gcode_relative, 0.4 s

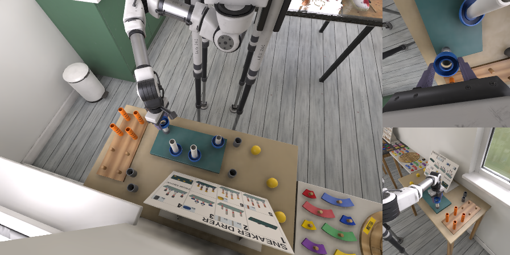R 528 -238 129, 0 0 -100, 99 -17 0, 56. Base. Camera 853 -4 815, -41 -13 -90, -19 98 -6

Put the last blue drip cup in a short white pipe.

G91 G1 X-0.3 Y0.3 Z-29.5 A0.0 B0.0 C0.0 S42.6
